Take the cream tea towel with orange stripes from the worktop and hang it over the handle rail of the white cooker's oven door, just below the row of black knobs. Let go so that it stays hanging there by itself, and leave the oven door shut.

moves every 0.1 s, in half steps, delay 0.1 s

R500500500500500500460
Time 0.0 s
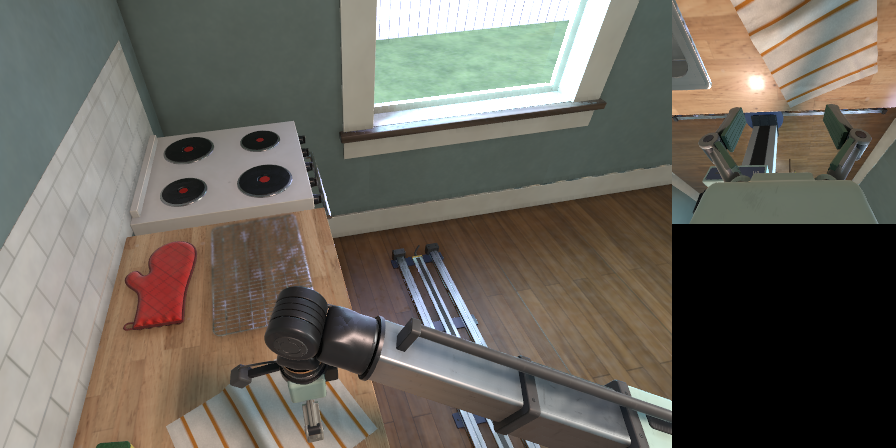C542 R483669330500600500481500598096e506621326

R511516517500492500460
R529538546500482500460
R545560571500472500460
R553570585500466500472
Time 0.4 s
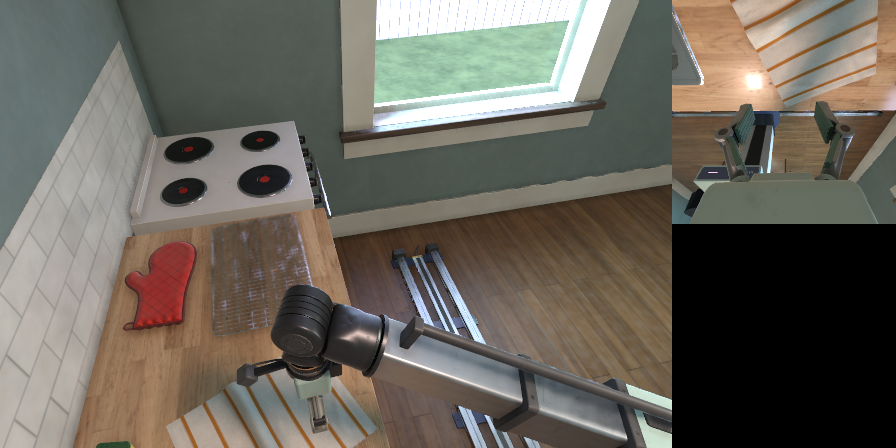C542 R485673334500600500476500597065e507623328

R556572588500464500500
R555574590500462500500
R557574591500462500500
R555574590500464500500
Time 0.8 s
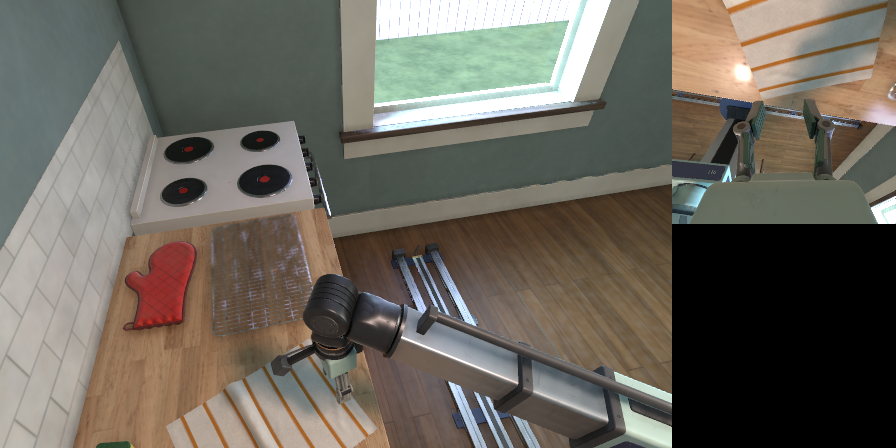C542 R494685349500600500456500590050e516633340

R545558571500472500500
R528534543500482500500
R512514518
hold
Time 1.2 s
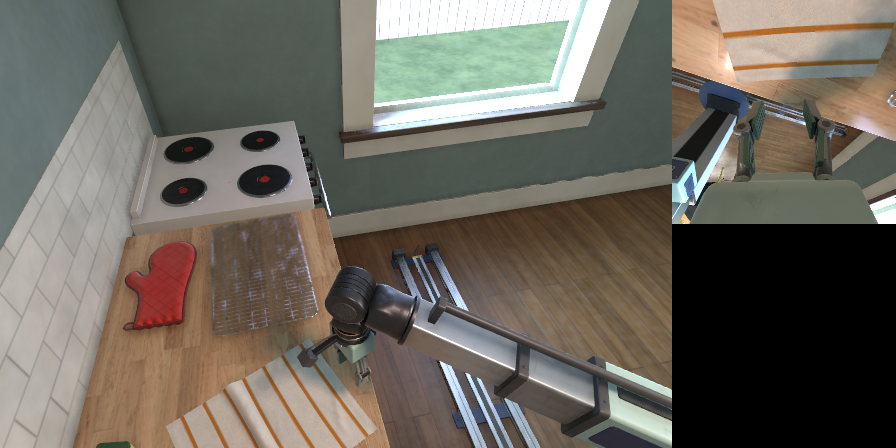C542 R501694359500600499443500582050e523642351

hold
hold
R493528480
R485556462
R480576447
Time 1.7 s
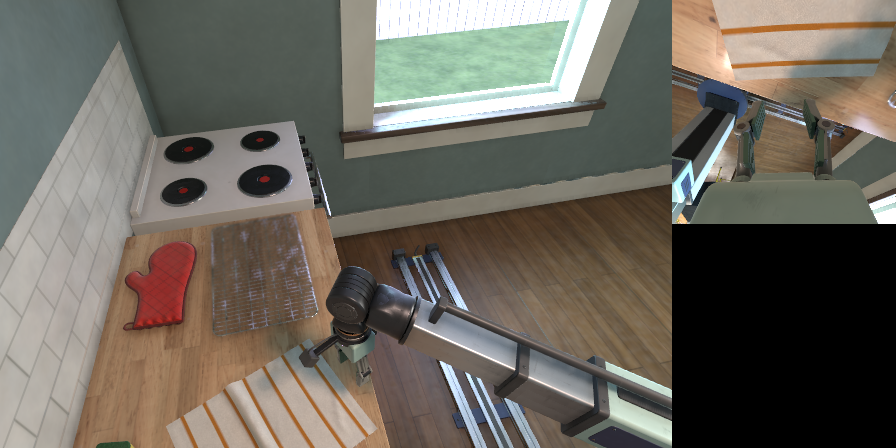C542 R501695359500600500443500582050e523643351

R479580445
R483572455
R488564470
R493552484
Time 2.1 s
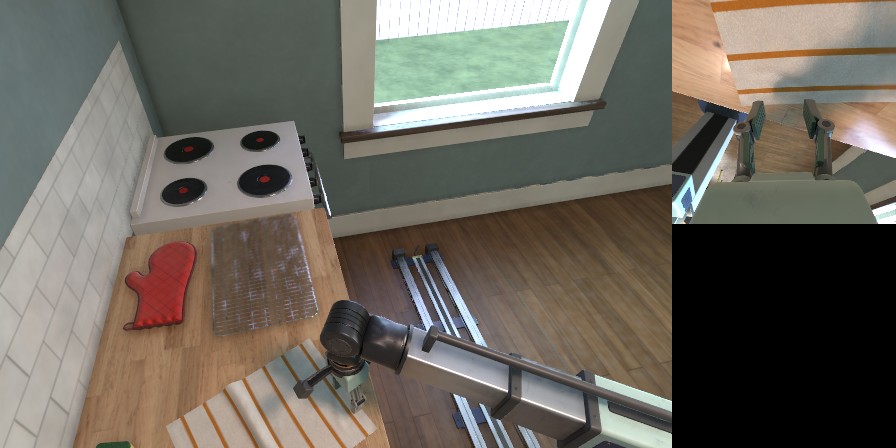C542 R497707351500600500443500582050e521654343

R498544493
R501530498
R500516500
hold
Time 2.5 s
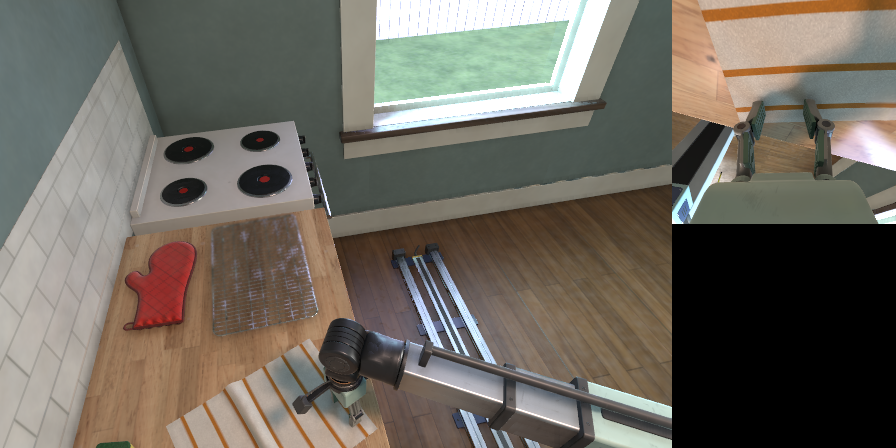C542 R497715349500600500443500582050e520661342

hold
R500506500
R500508500
R500510500
hold
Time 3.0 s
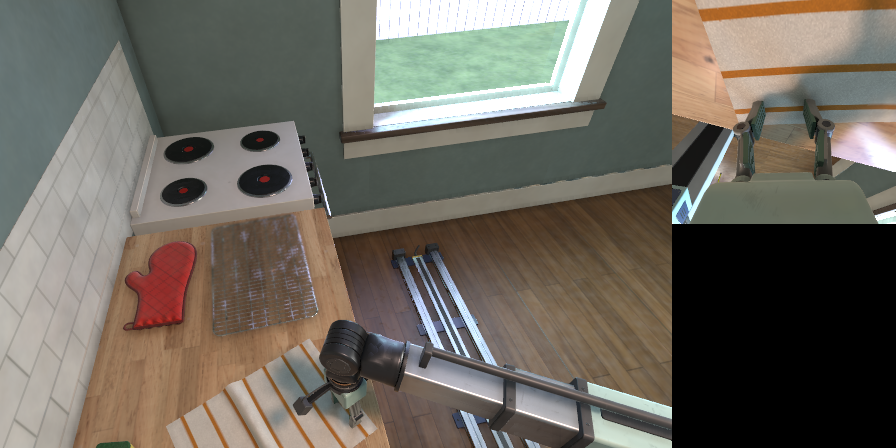C542 R497715349500600500443500582050e520661342

hold
R500508500500500500490
R500508500500500500490
R500508500500500500490
R500508500501500498490
R499510502501500498490
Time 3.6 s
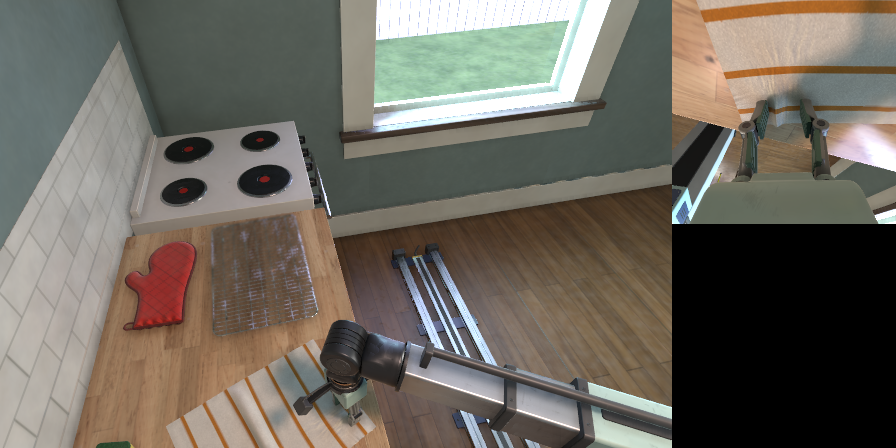C542 R497715349499600500443500582041e520661341

R499510502500500500490
R500512500498500499490
R500512500498500499490
R500512500500500500490
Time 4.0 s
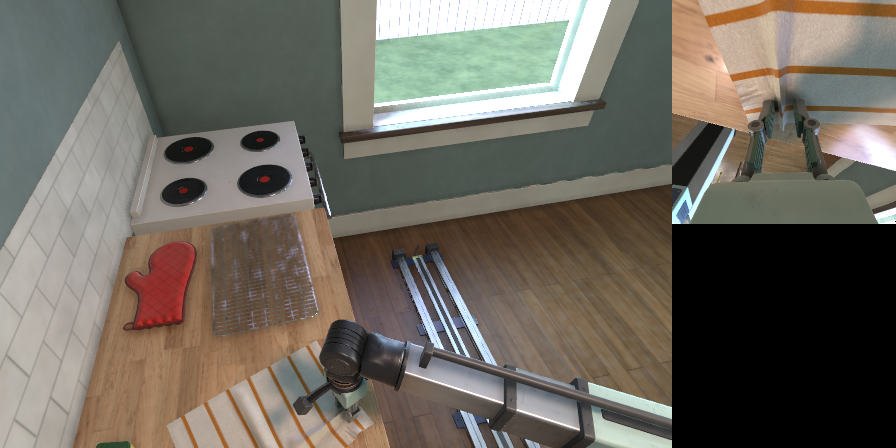C542 R497715349500600500443500582022e520661341

R500512500500500500491
R500512500500500500494
R498512499498500499495
hold
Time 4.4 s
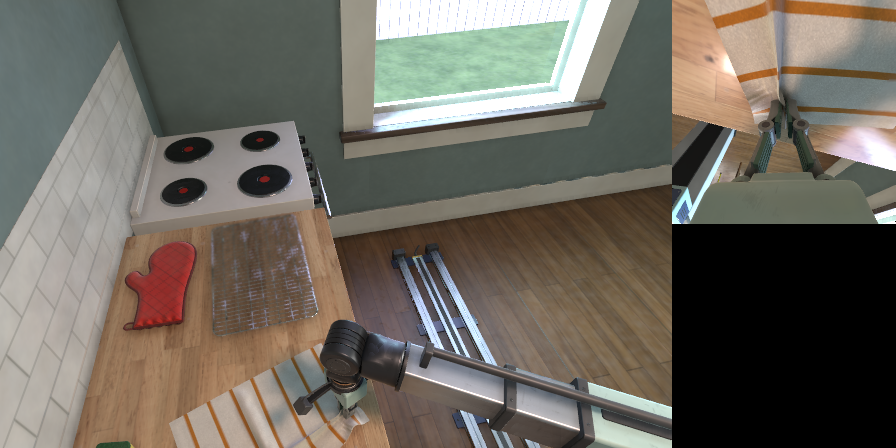C542 R497715349500600500443499582003e520661341

hold
R500510500
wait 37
R498508499
hold
hold
R500506500
hold
hold
R500468500
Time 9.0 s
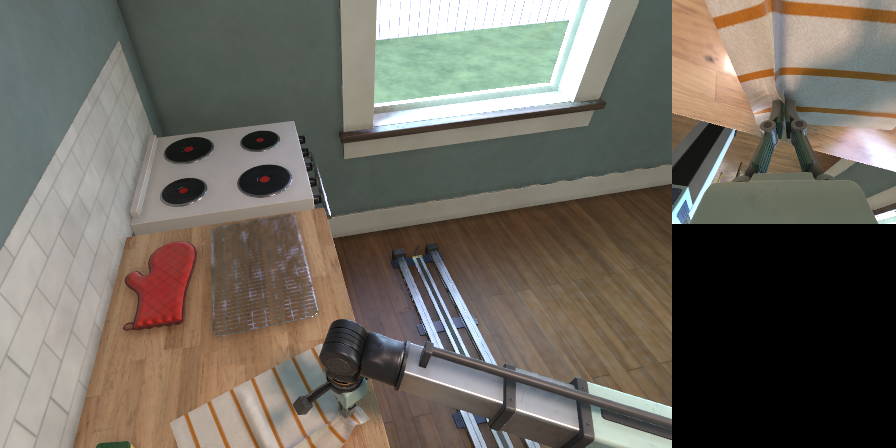C542 R497715349500600500443500582002e520661342

R498430499
R500396500
R500384500
R502382501
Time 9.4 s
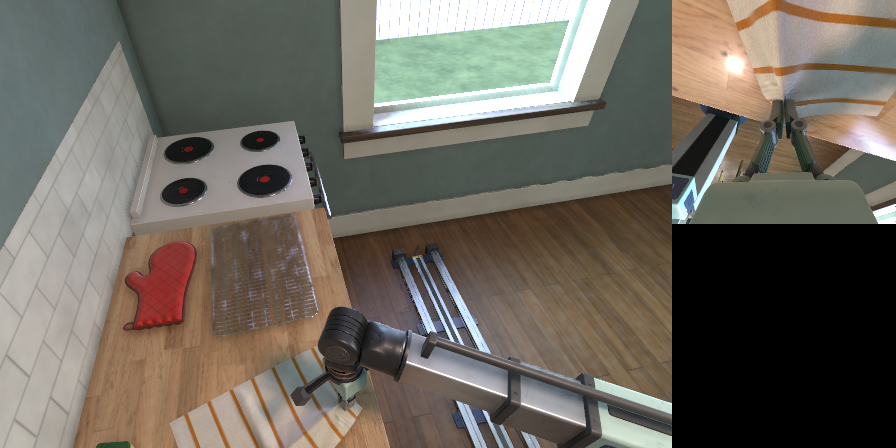C542 R497704349500600500443500582002e520654342

R502378501499500502500
R503374503495500507500
R505372504490500513500
R507368505488500519500
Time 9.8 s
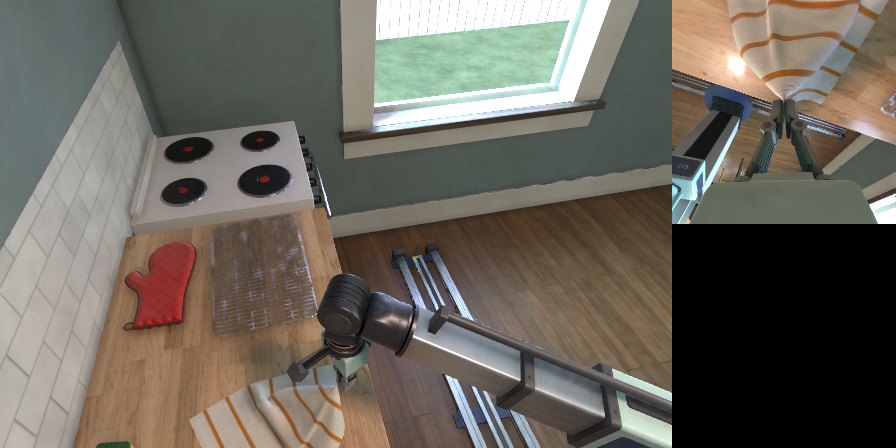C542 R497684349498600498443500582002e521636342

R507366503486500520500
R507364503486500520500
R507366505486500520500
R507364505486498520500
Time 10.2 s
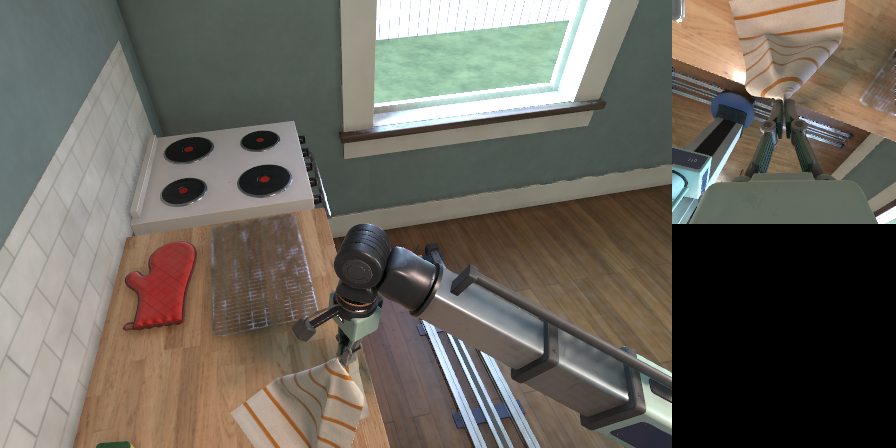C542 R498662350486599491443500582002e526618347

R507366505486498520500
R510370506486500520500
R516378508486502520500
R531400514486506518500
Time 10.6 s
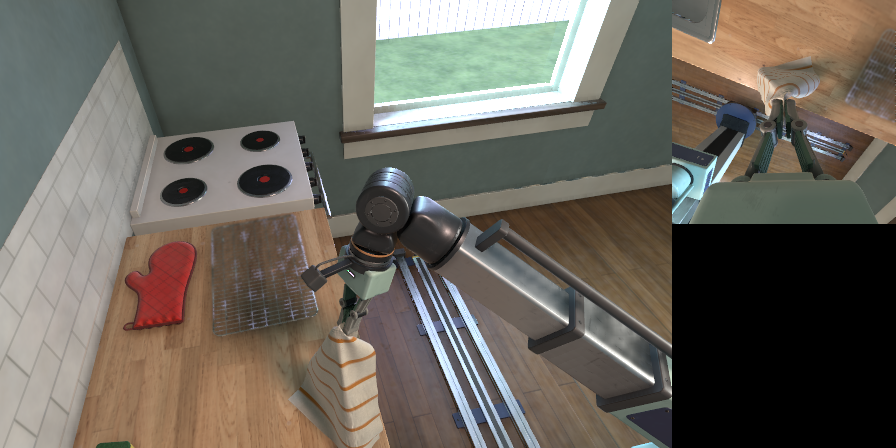C542 R500640350475595483443500582002e532600351

R549426523490512515500
R572462530494518510500
R591490537497526507500
R605510545499530504500
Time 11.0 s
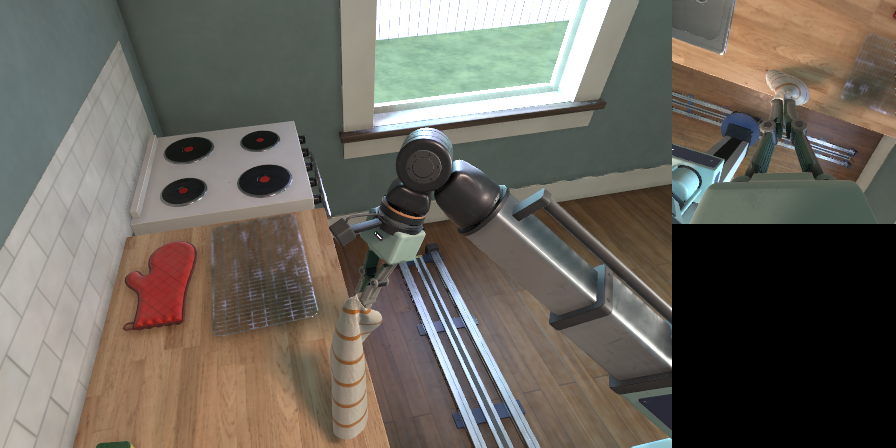C542 R508628354466592480449500586002e543590356

R612520548499532502500
R616526549499532502500
R616528549499532502500
R616528549499532502500
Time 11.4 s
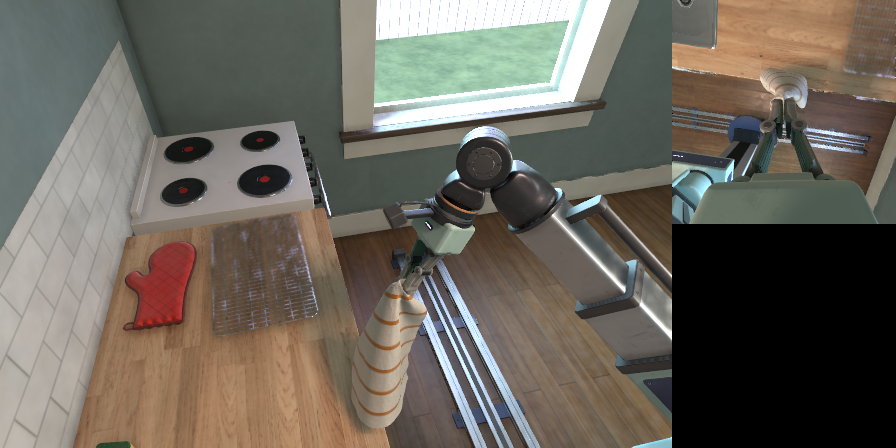C542 R526631363461591486465500594002e563593359

R610524547499530502500
R579518533500522500500
R545510517
R515504506
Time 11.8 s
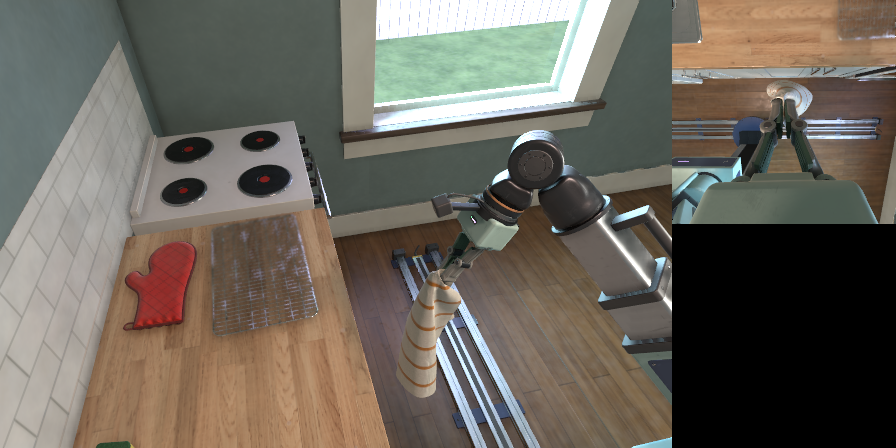C542 R543635370458590491480500598002e580598362

hold
hold
hold
hold
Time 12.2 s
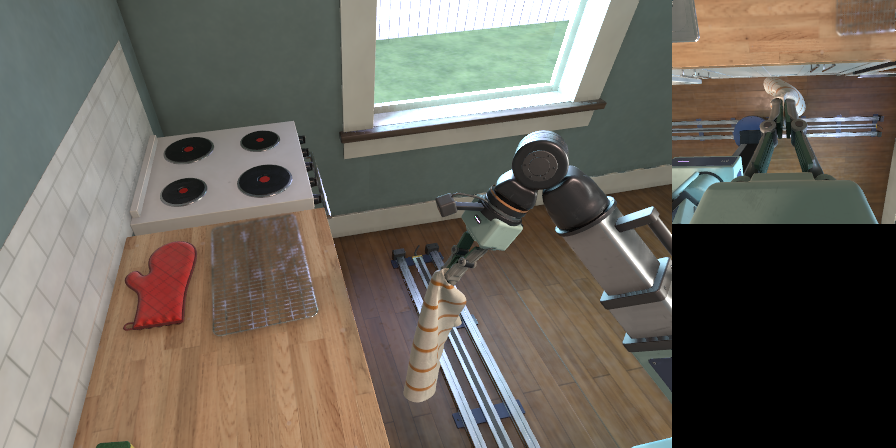C542 R544635370459591492481500598002e582599362

hold
hold
hold
hold
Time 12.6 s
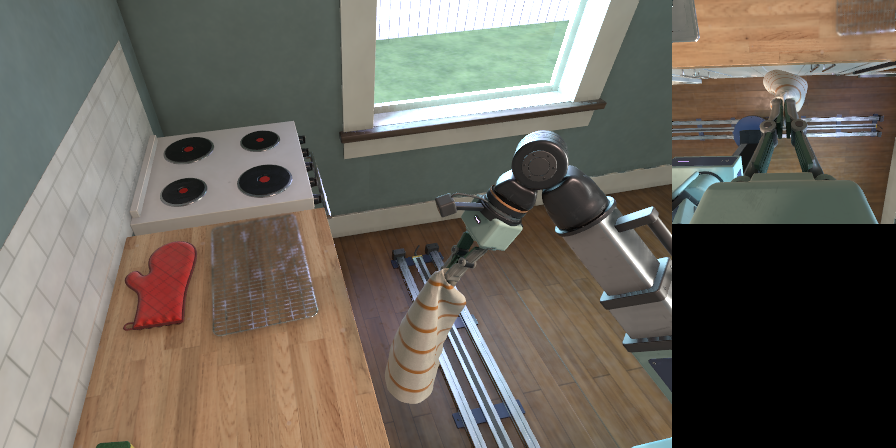C542 R544635370459591492481500598002e582599362

hold
hold
hold
hold
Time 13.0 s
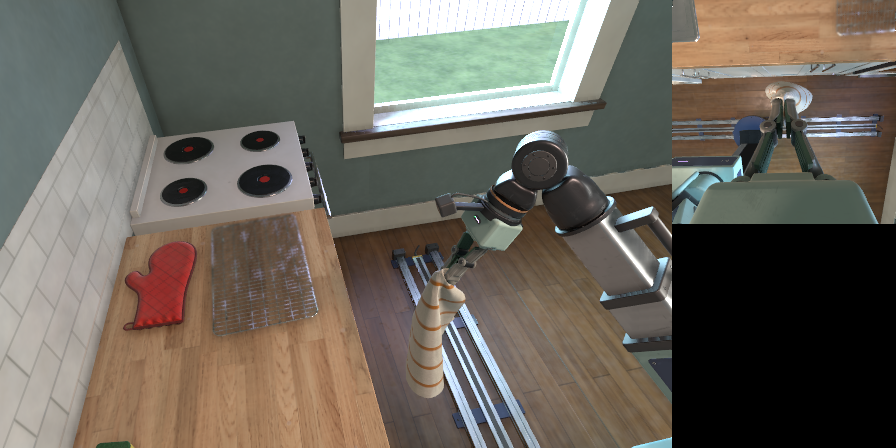C542 R544635370459591492481500598002e582599362

hold
hold
hold
hold
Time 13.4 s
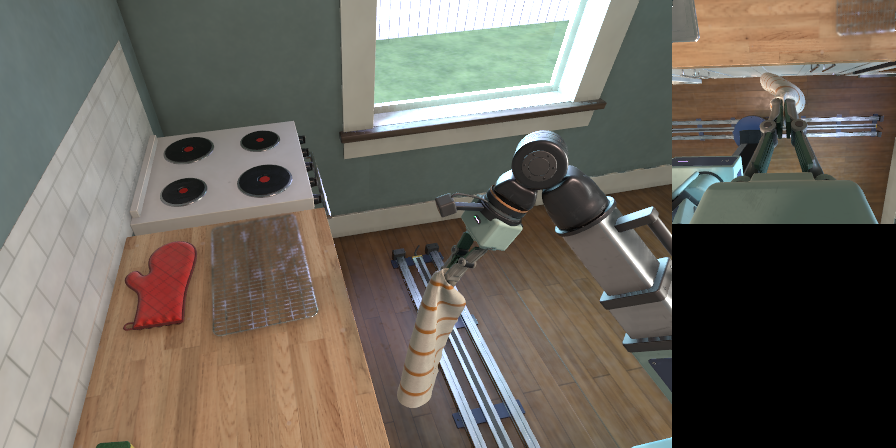C542 R544635370459591492481500598002e582599362

hold
hold
hold
hold
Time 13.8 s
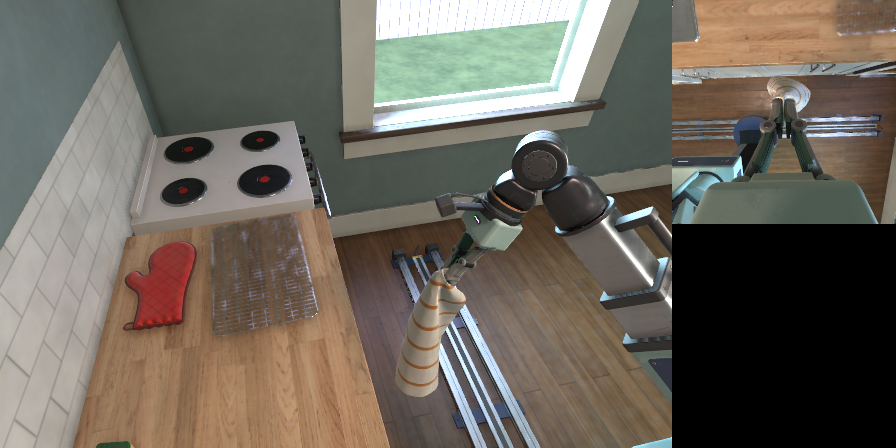C542 R544635370459591492481500598002e582599362

hold
hold
hold
hold
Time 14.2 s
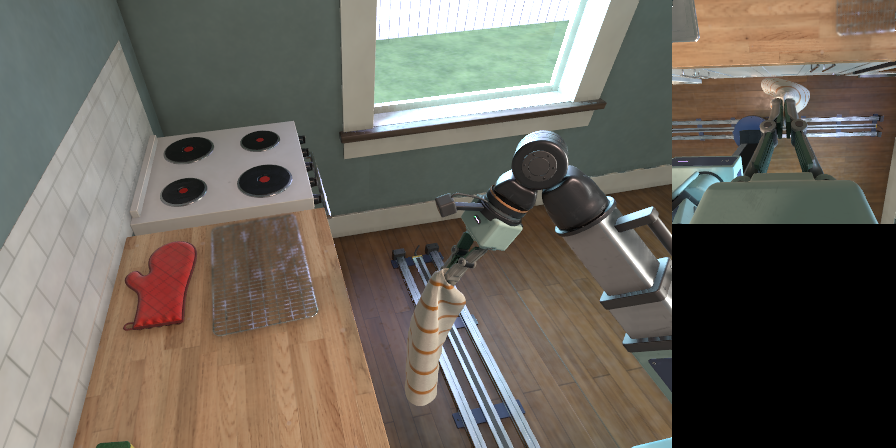C542 R544635370459591492481500598002e582599362

hold
hold
hold
hold
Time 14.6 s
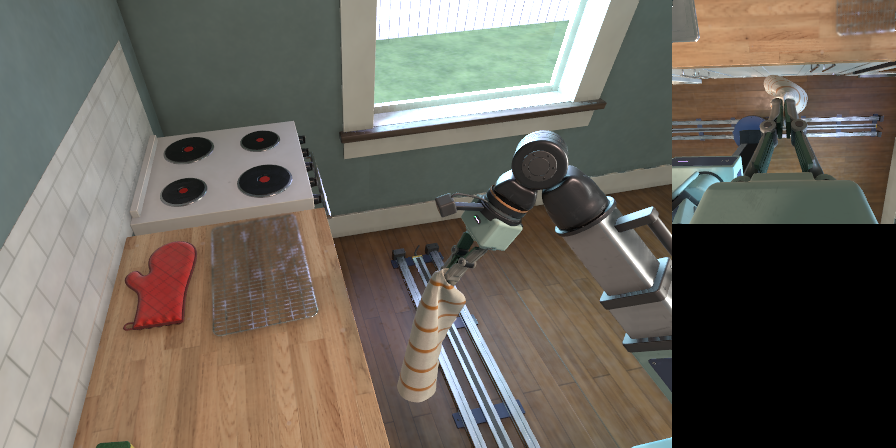C542 R544635370459591492481500598002e582599362

hold
hold
hold
hold
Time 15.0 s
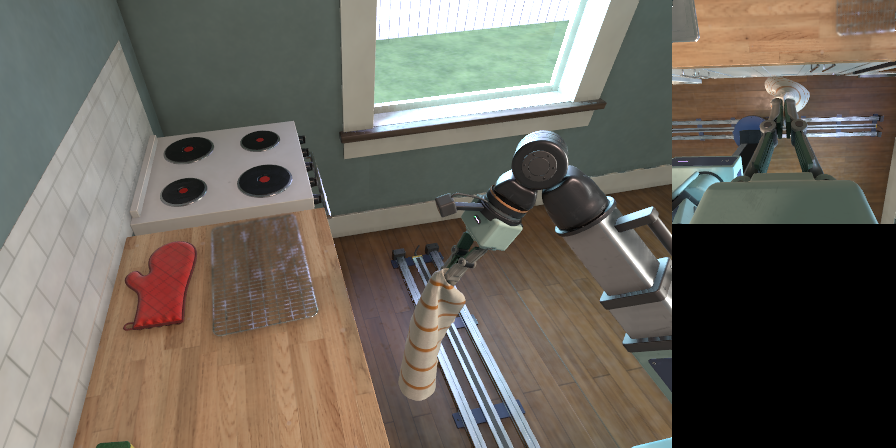C542 R544635370459591492481500598002e582599362

hold
hold
hold
hold
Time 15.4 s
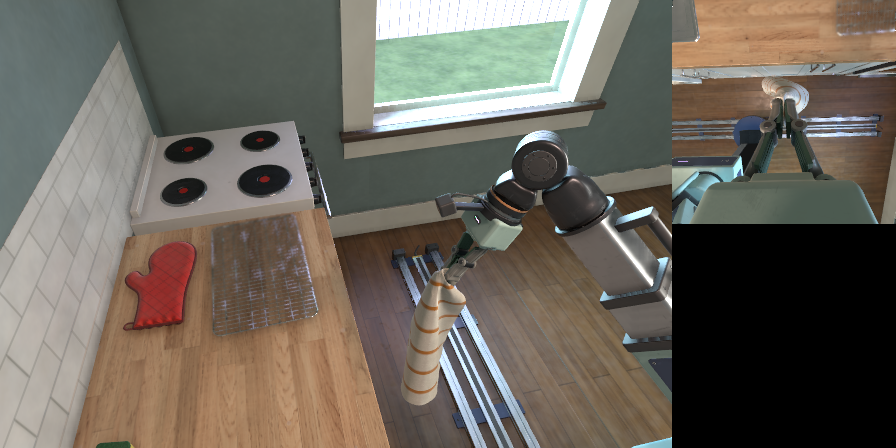C542 R544635370459591492481500598002e582599362

hold
B500498500
B500494500
B500488500
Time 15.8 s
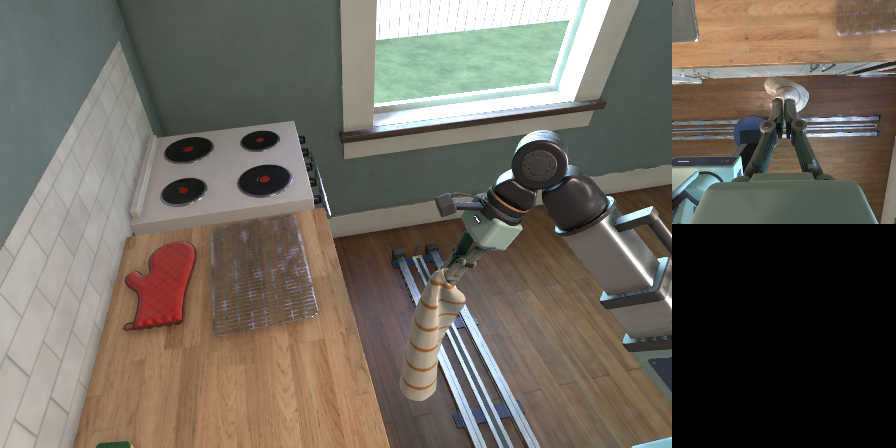C542 R544635370459591492481500598002e582599362

B500481500
B500475500
B500469500
B500464500
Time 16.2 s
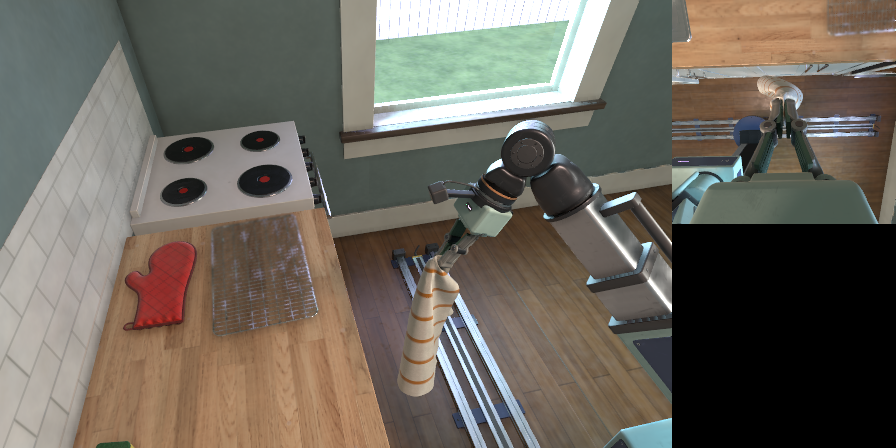C542 R542635379459591492481500598002e581599370

B500459500
B500454500
B501449500
B501444500
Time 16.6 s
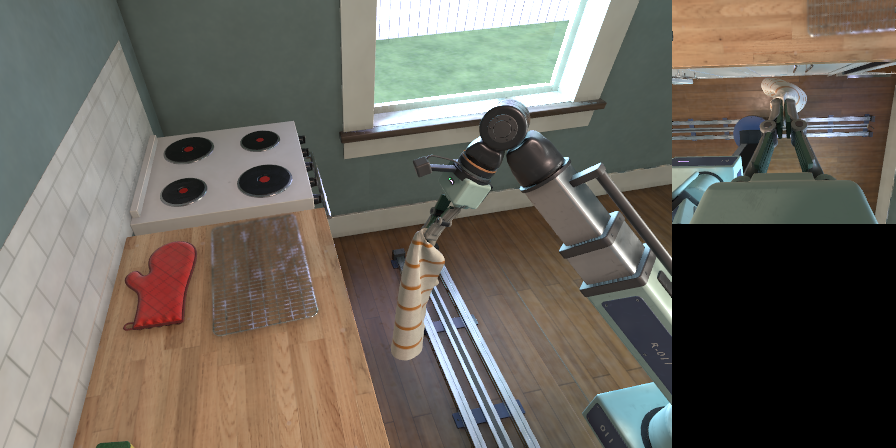C542 R538635401459591492481500598002e576599393

B500440500
B500437500
B500435500
B500433500
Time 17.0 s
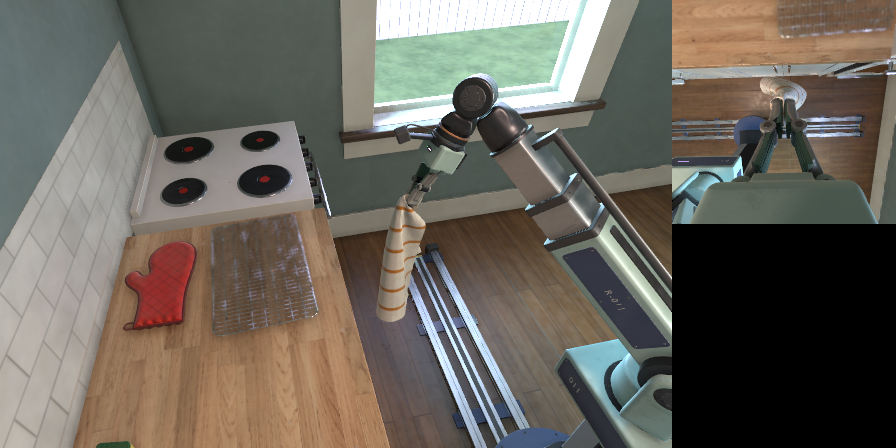C542 R533635424459591492481500598002e572599413

B500430500
B500428500
B501428500
B501428500
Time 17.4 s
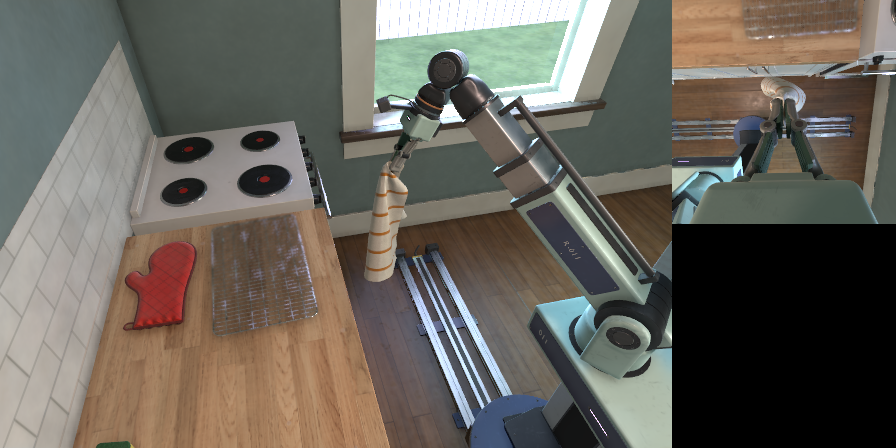C542 R527635455459591492481500598002e566599443

B500428500
B500428500
B500429500
B500431500
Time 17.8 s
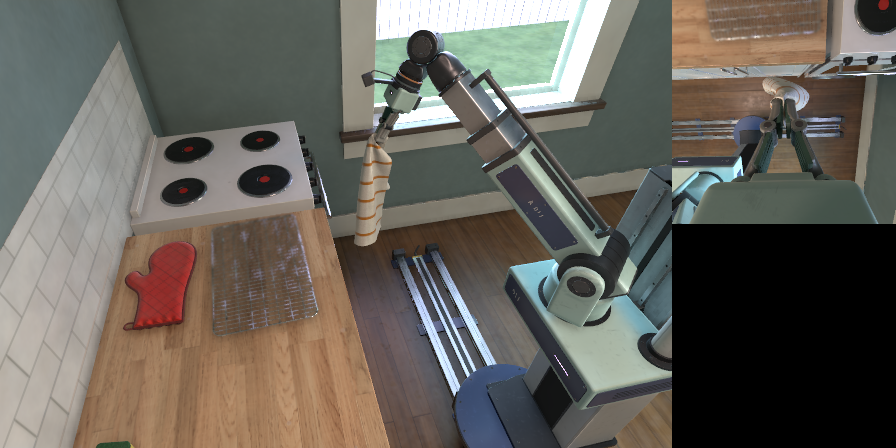C542 R521635486459591492481500598002e560599474

B500433500
B500436500
B501439500
B501443499
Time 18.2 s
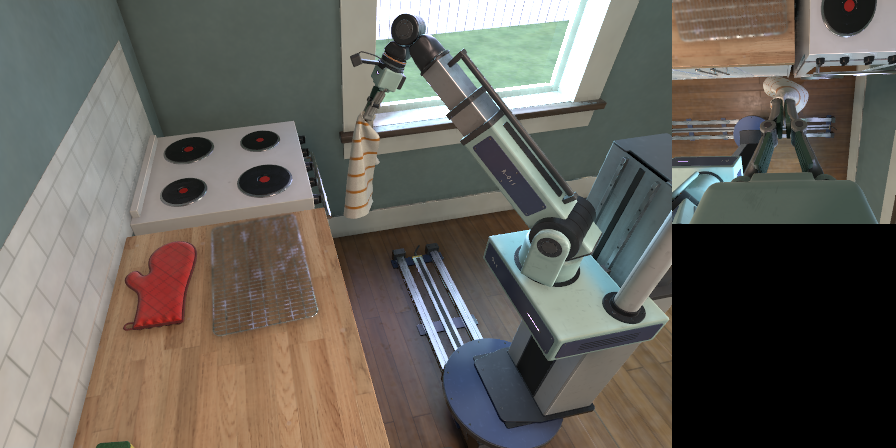C542 R515635515459591492481500598002e554599503

B500447499
B500452500
B500457501
B500462500
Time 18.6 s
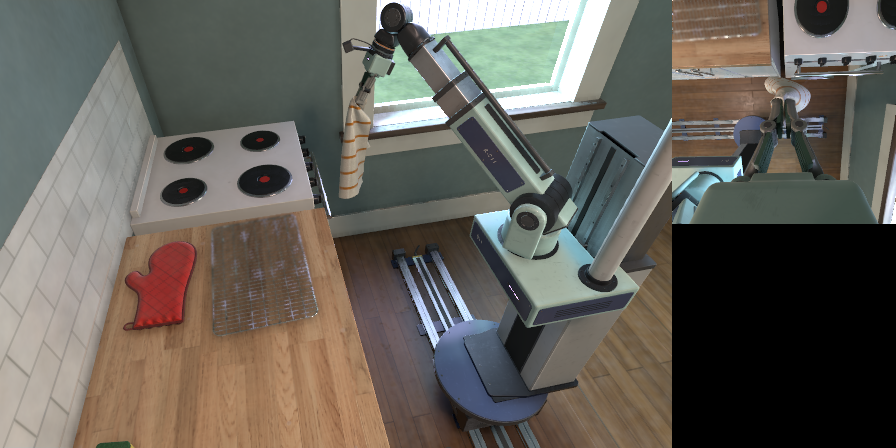C542 R511635537459591492481500598002e550599527

B500467500
B500472500
B500478500
B500485500
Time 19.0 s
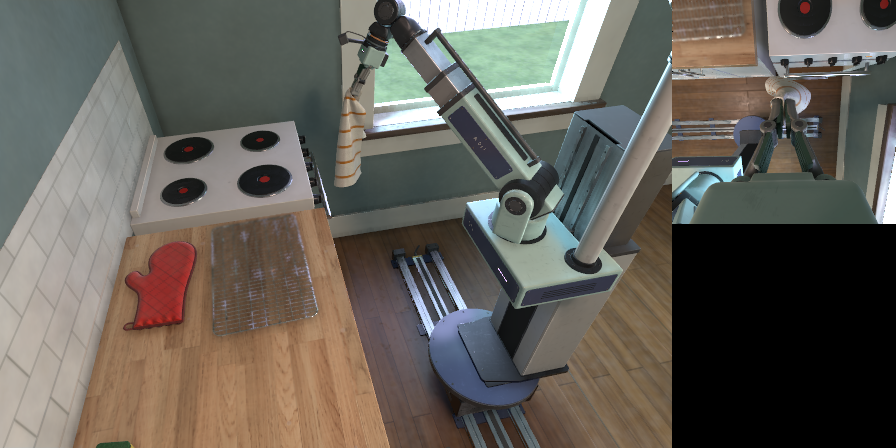C542 R508635551459591492481500598002e547599541

B500491500
hold
hold
hold
